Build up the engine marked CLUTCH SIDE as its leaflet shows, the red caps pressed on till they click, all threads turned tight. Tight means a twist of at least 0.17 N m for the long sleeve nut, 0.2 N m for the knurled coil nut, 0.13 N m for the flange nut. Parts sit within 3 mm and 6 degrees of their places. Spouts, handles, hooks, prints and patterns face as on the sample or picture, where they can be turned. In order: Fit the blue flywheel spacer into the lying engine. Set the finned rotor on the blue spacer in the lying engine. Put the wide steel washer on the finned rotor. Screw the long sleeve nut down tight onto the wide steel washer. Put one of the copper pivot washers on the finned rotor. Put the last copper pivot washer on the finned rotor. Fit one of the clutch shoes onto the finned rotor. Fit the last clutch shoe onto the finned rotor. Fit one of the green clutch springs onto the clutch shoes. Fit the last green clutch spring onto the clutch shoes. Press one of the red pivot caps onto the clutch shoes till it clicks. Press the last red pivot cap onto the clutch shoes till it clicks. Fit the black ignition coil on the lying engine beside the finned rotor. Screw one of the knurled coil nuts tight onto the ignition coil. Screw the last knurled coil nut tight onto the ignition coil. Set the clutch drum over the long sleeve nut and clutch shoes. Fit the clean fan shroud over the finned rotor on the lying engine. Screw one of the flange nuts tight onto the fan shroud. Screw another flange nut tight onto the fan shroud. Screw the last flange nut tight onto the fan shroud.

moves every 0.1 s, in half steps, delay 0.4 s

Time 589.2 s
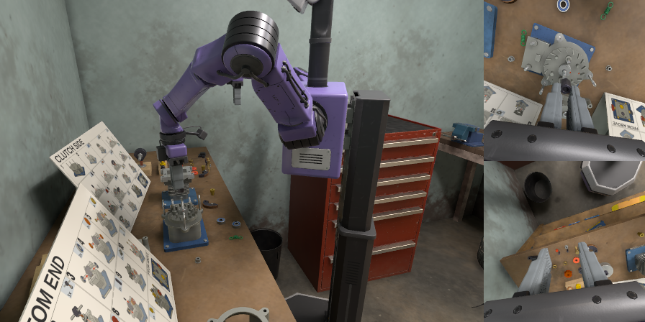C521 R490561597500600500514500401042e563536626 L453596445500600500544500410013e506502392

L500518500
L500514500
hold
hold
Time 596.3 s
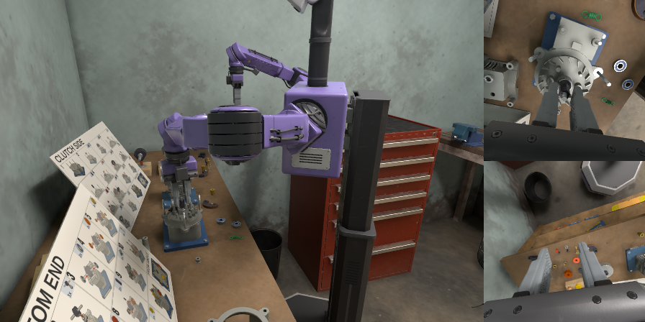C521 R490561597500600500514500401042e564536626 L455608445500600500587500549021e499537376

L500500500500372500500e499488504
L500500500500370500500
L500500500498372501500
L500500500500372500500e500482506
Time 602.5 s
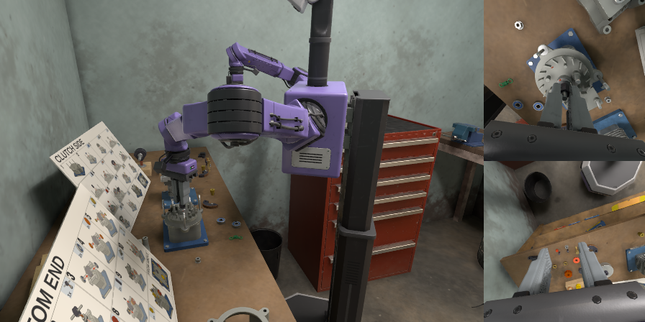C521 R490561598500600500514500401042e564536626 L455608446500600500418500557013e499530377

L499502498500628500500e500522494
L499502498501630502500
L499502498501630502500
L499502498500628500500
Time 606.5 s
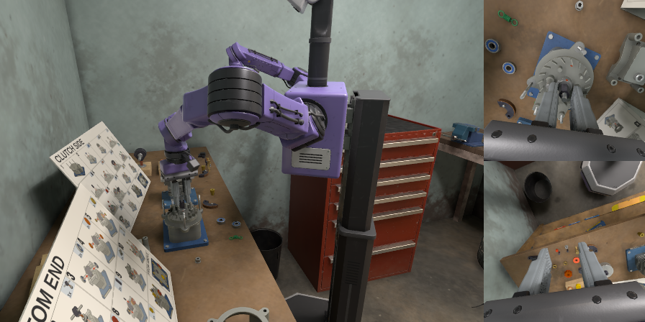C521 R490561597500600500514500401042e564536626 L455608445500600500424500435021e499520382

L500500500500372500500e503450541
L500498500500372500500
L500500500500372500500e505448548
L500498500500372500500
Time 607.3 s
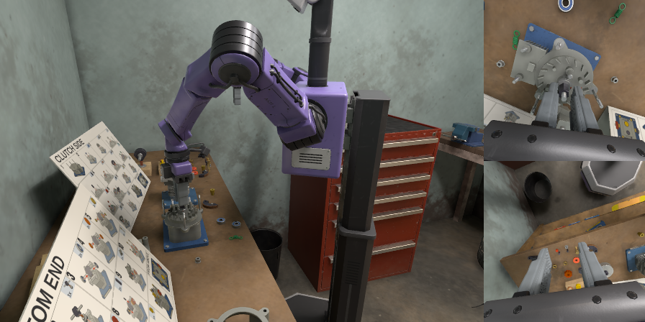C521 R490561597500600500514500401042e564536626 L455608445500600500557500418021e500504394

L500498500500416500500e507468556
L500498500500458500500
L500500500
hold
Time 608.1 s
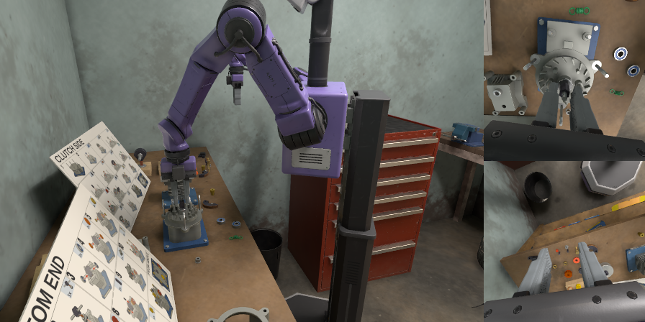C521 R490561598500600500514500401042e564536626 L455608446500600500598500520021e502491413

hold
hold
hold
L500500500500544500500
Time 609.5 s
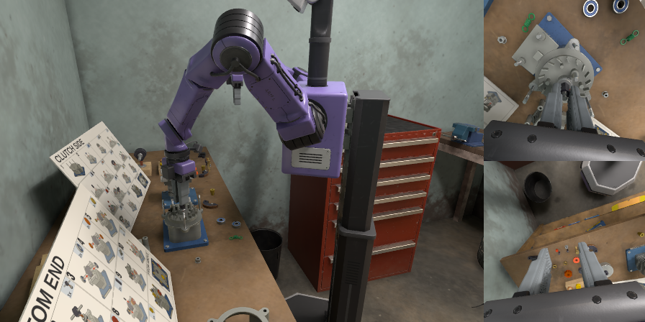C521 R490561597500600500514500401042e564536626 L455608445500600500570500428013e500501397

L502500499500628500500
L502500499500628500500e498552468
L501500498500628500500
L501500498500628500500e500546475
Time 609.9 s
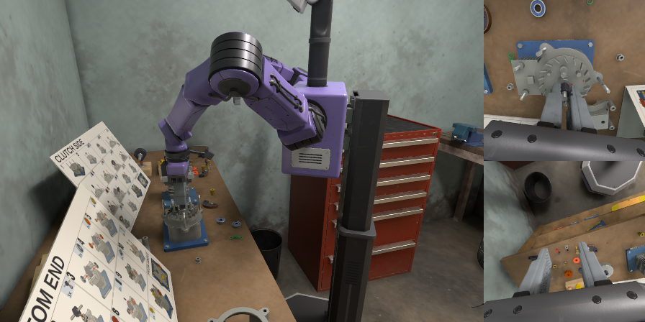C521 R490561598500600500514500401042e564536626 L455608446500600500498500400013e500511388

L501500498500628500500
L501500498500628500500
L501500498500628500500e500534485
L501500498500628500500
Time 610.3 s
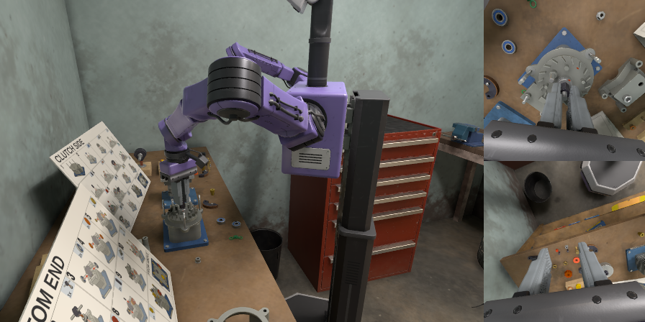C521 R490561598500600500514500401042e564536626 L455608446500600500422500438013e499522381

L501500498500628500500
L501500496500628500500
L499500496500630500500e500526492
L499500496500628500500
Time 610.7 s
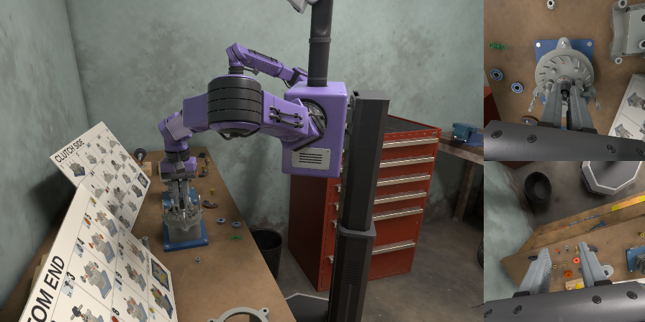C521 R490561598500600500514500401042e564536626 L455608446500600500400500501013e499527379

L499500498500628500500
L499500498500628500500
L499500498500628500500
L499500498501628502500
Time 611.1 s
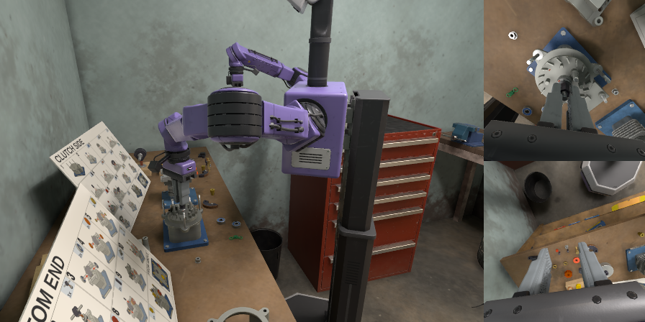C521 R490561598500600500514500401042e564536626 L455608446500600500430500572013e499531377

L499500498501628502500
L499500498501630502500e499518498
L499500498500630500500
L500500500500628500500
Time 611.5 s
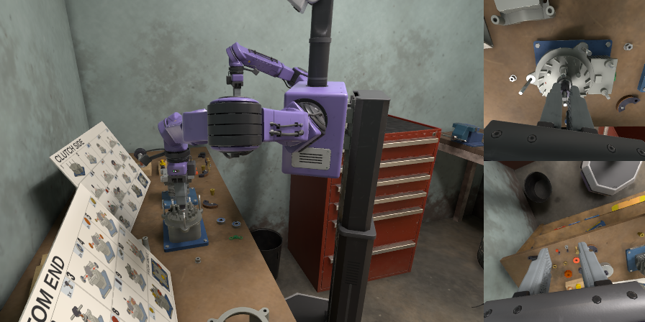C521 R490561598500600500514500401042e564536626 L455608446500600500511500599013e499535376

L500500500500620500500
L500500500500584500500
L500500500500544500500
hold
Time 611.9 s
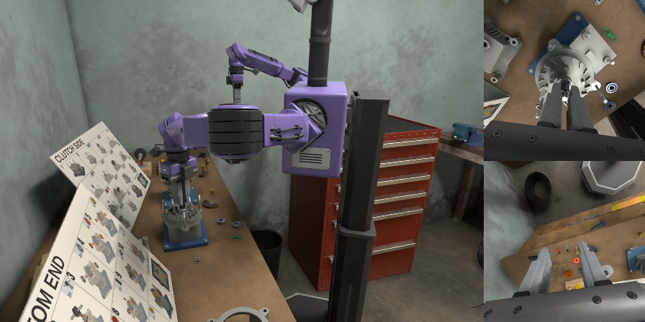C521 R490561598500600500514500401042e564536626 L455608445500600500578500562013e499537375

hold
hold
L500500500500500500510
L500500500500500500508
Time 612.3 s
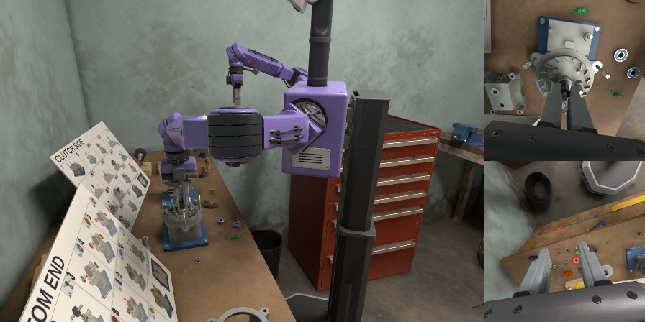C521 R490561597500600500514500401042e564536626 L455608445500600500598500520013e499538375

hold
hold
L500500500500492500500
L500500500500456500500
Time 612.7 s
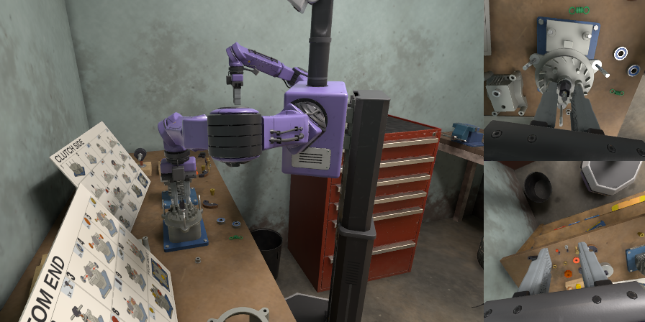C521 R490561597500600500514500401042e564536626 L455608445500600500598500519023e499538375

L500500500500414500500
L500500500500384500500e502494499
L500500500500374500500
L500500500500372500500
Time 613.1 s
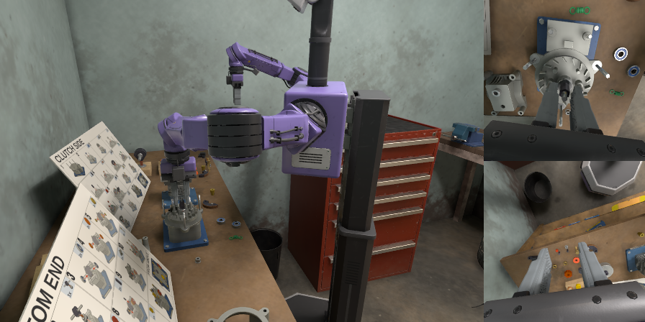C521 R490561597500600500514500401042e564536626 L455608445500600500598500522021e499538375

L500498500500372500500
L500498500500372500500e501488502
L500498500500372500500
L500500500500372500500
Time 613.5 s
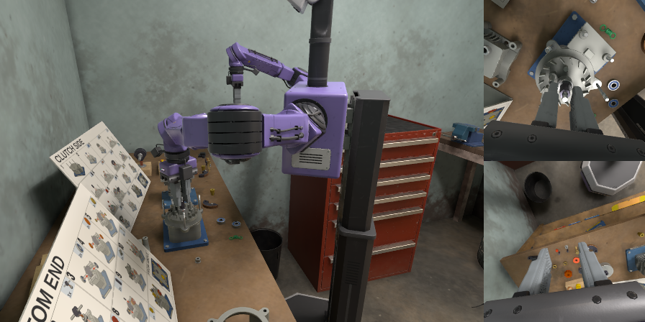C521 R490561597500600500514500401042e564536626 L455608445500600500554500584021e499536376

L500500500500372500500e499486504
L500500500500372500500
L502500499500370500500
L502500499500370500500
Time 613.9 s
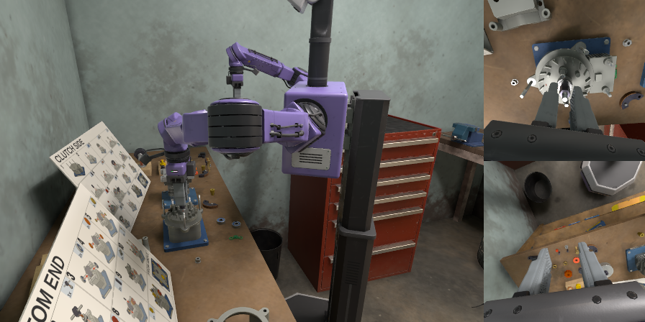C521 R490561597500600500514500401042e564536626 L455608445500600500479500598021e499534376

L501498502500372500500e498478509
L500498500499372498500
L500500500499372498500
L500500500500372500500e501468512
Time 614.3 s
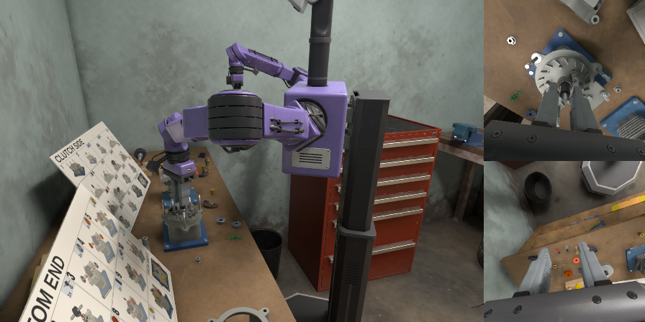C521 R490561597500600500514500401042e564536626 L455608445500600500416499554021e499530377

L500500500500372500500
L500498500500372500500e502466516
L500498500500372500500
L500498500500372500500e502458522
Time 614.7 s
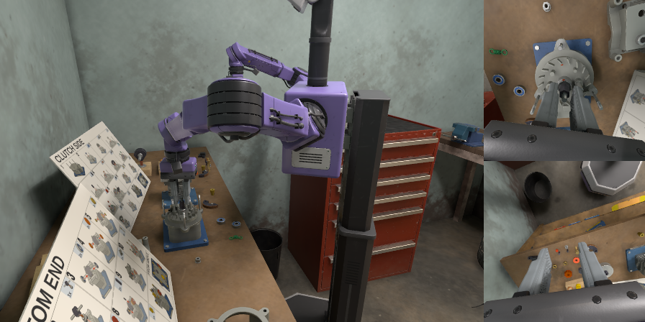C521 R490561597500600500514500401042e564536626 L455608445500600500402500479021e499525379

L500500500500372500500
L500500500500372500500e502452531
L500500500500372500500
L500500500500372500500e504450538
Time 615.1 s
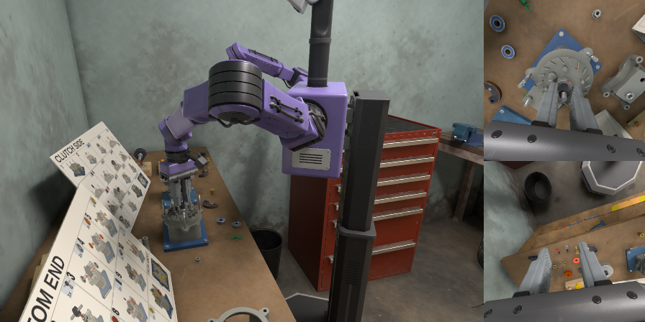C521 R490561597500600500514500401042e563536626 L455608445500600500438500422021e499520382

L500498500500372500500
L500500500500372500500e504448547
L500498500500372500500
L500500500500372500500e505450557
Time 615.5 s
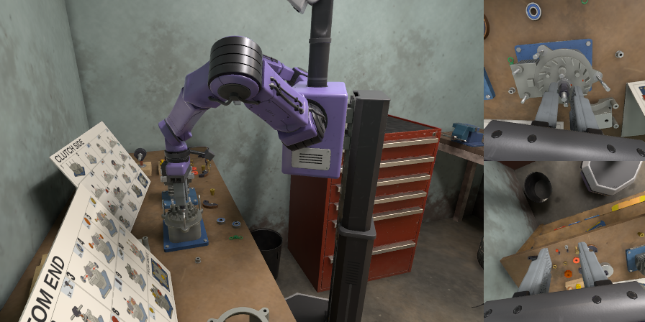C521 R490561597500600500514500401042e563536626 L455608445500600500521500402021e500509389

L500500500500372500500
L500500500501372502500e509454564
L500498500501378502500
L500498500500416500500e508468554
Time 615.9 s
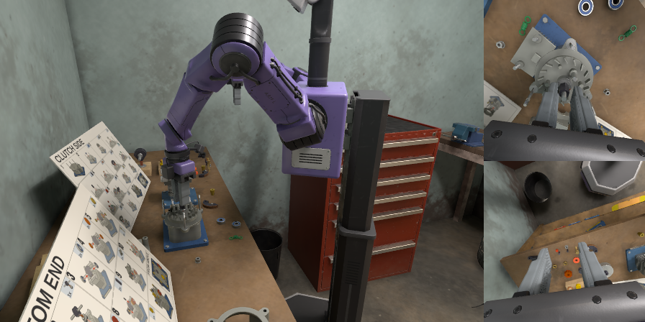C521 R490561597500600500514500401042e564536626 L455608445500600500584500446021e500500399

L500498500500458500500
L500500500
hold
hold
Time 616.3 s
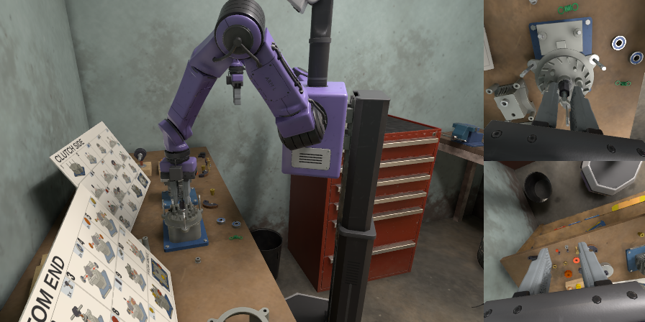C521 R490561598500600500514500401042e563536626 L455608445500600500600500509021e501494408

L500500500500500500479
hold
hold
hold
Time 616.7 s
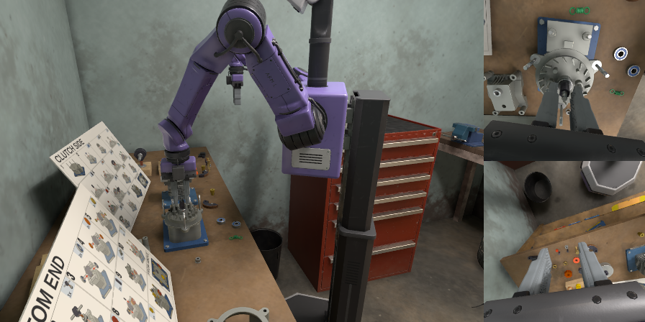C521 R490561597500600500514500401042e564536626 L455608445500600500598500520021e502491412

hold
hold
hold
hold
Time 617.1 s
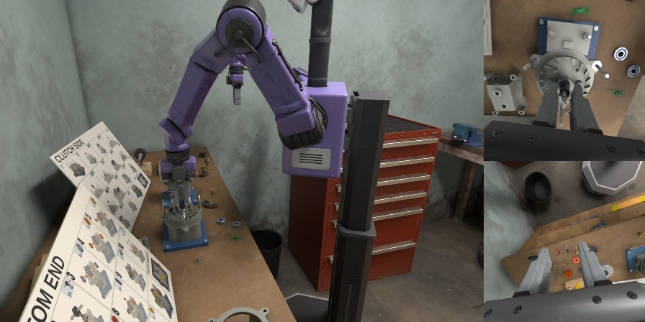C521 R490561598500600500514500401042e563536626 L455608446500600500598500520013e502491412

L500500500500546500500
L502500499500592500500e495530443
L502500499500628500500
L502500499502636499500e493552419
L502500499502636499500e492556423
L500500500502636499500e493562427
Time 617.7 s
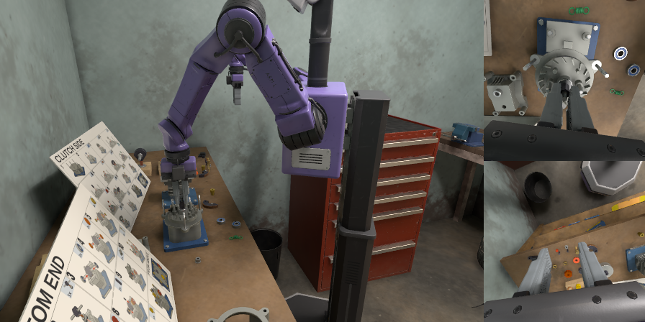C521 R490561598500600500514500401042e564536626 L455608446500600500599500514013e502492412

L500500500500636500500
L500500500500636500500e495562443
L500500500500636500500
L502500499500634500500e497562451
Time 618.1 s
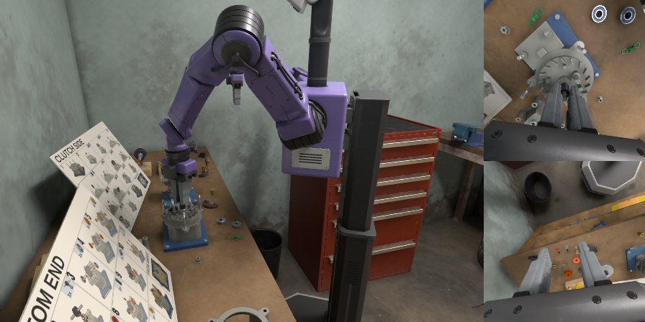C521 R490561598500600500514500401042e564536626 L455608446500600500579500439013e501500399

L502500499500636500500
L502500499500636500500e498558463
L502500499500636500500
L501500498500628500500e498548478
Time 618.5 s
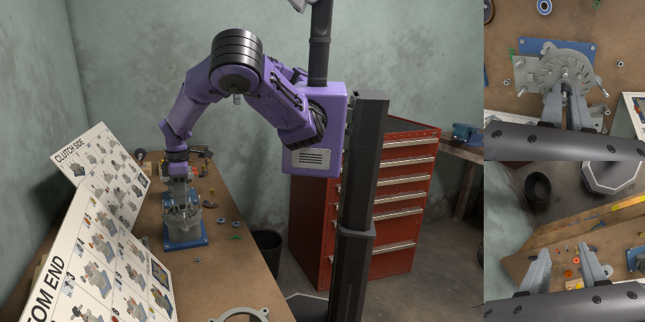C521 R490561597500600500514500401042e564536626 L455608446500600500498500400013e500512387

L501500498500590500500
hold
hold
hold
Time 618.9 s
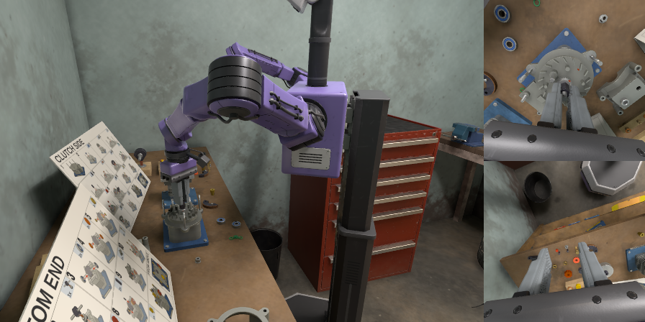C521 R490561598500600500514500401042e564536626 L455608446500600500425500434013e499522381

hold
L499500498500540500500
L499500498500582500500e499524490
L501500498500614500500
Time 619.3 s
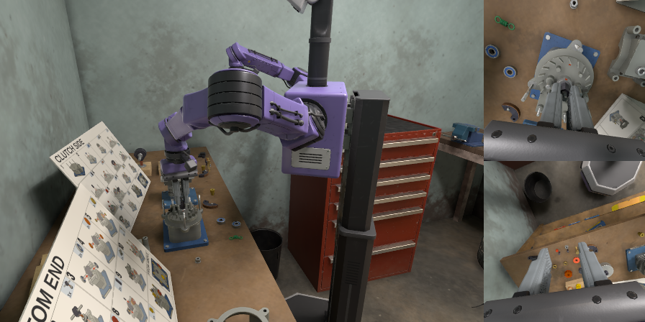C521 R490561598500600500514500401042e564536626 L455608446500600500409500459013e499524380

L501500498500620500500
L501500498500622500500e501526489
L499500498500622500500
L499500498500622500500
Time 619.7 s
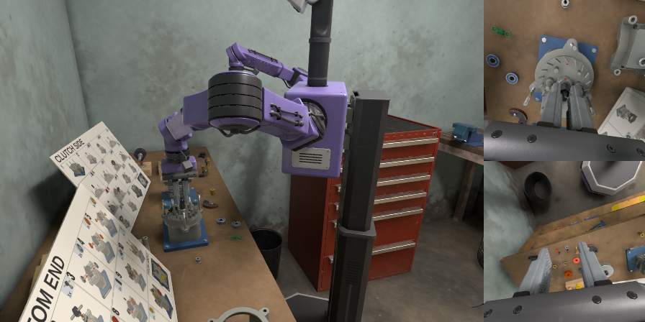C521 R490561598500600500514500401042e564536626 L455608446500600500401500488013e499527379

L499500498500622500500e498522494
L499500498500622500500
L499500498500622500500
L499500498500622500500
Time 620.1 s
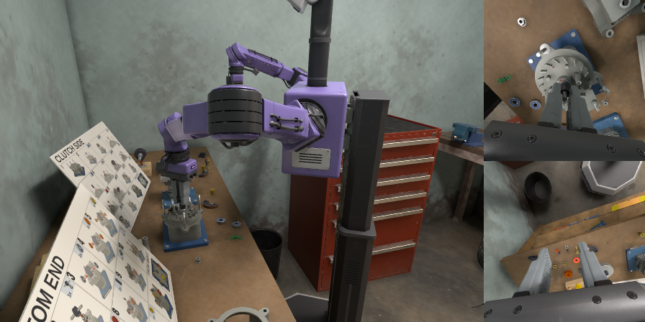C521 R490561598500600500514500401042e564536626 L455608446500600500414500550013e499530377

L499500498501622502500
L499500498501622502500
L499500498501624502500
L499500498500624500500
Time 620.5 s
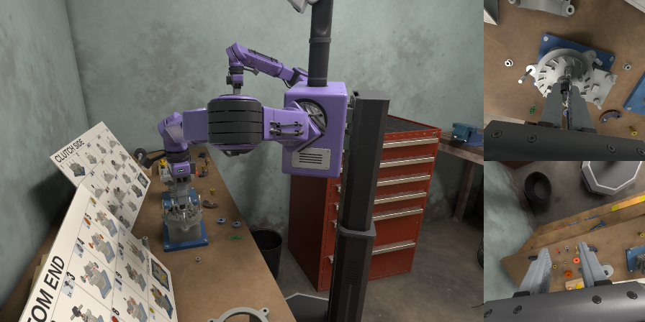C521 R490561598500600500514500401042e564536626 L455608446500600500480500598013e499534376

L499500498500622500500e501514496
L499500498500622500500
L499500498500616500500
L499500498500582500500
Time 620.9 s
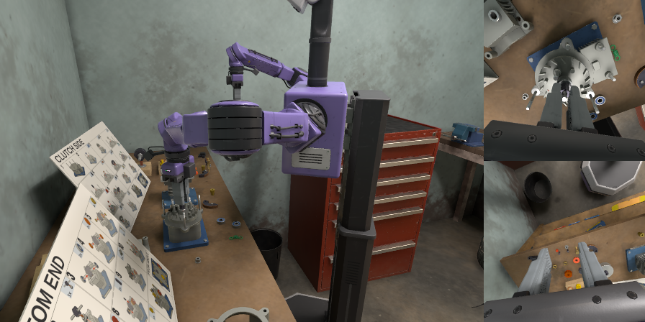C521 R490561598500600500514500401042e564536626 L455608446500600500552500585013e499536376

hold
hold
hold
hold
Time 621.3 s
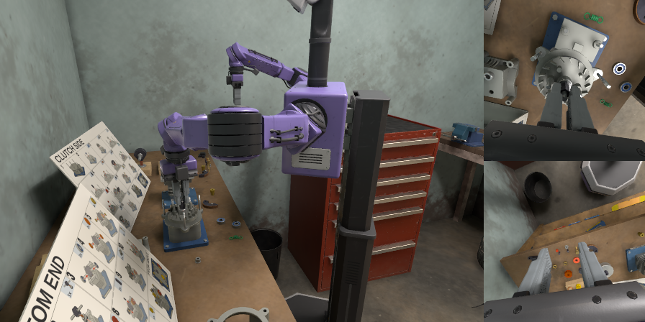C521 R490561598500600500514500401042e564536626 L455608446500600500596500529013e499538375

L499500498500500500510
L499500498500500500508
hold
hold
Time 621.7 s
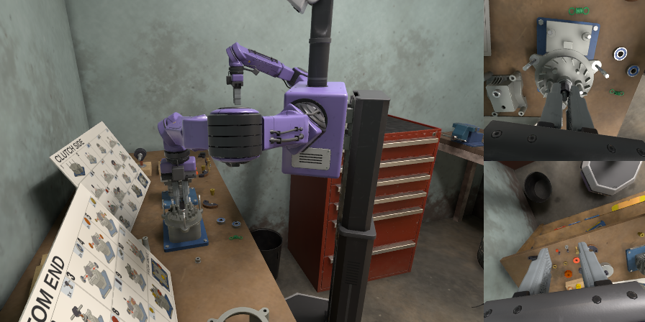C521 R490561598500600500514500401042e564536626 L455608446500600500598500519013e499538375

L501500502500476500500
L501500502500434500500
L502500501500396500500
L502500499500376500500e502494499
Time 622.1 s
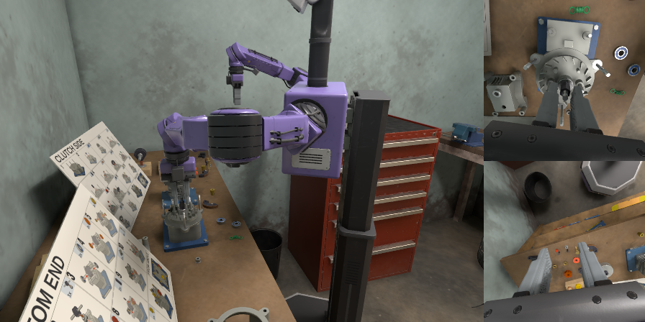C521 R490561597500600500514500401042e563536626 L455608445500600500598500519021e499538375

L500500500500372500500
L500500500500372500500
L500500500500372500500
L500500500500372500500e499488504
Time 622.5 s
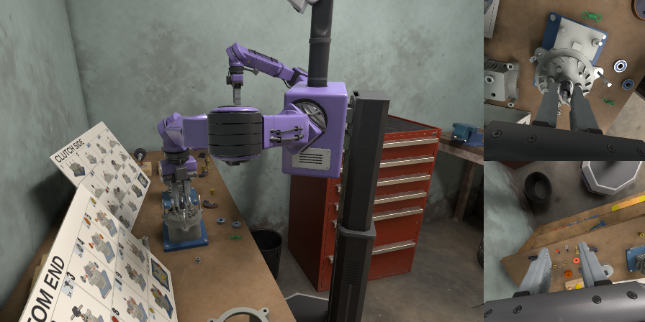C521 R490561597500600500514500401042e563536626 L455608445500600500587500549021e499537376

L500498500500372500500
L500498500500372500500
L500500500500372500500e498484507
L500500500499370498500
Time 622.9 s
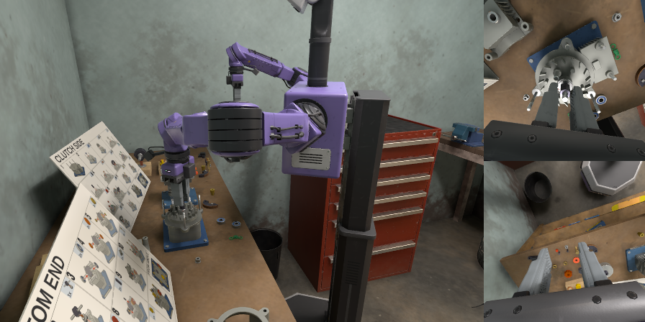C521 R490561597500600500514500401042e564536626 L455608445500600500518500598021e499535376

L500500500499370498500
L500498500500372500500e500478508
L500500500500372500500
L502500499500372500500e500476508
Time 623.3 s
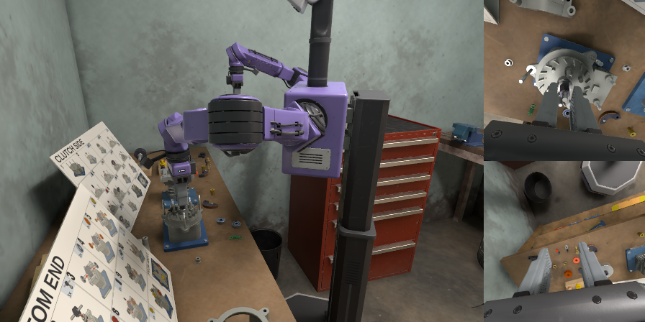C521 R490561597500600500514500401042e564536626 L455608445500600500443499582021e499532377

L500498500500372500500
L500498500500372500500e500466515
L500500500500372500500
L500500500500372500500e501464518
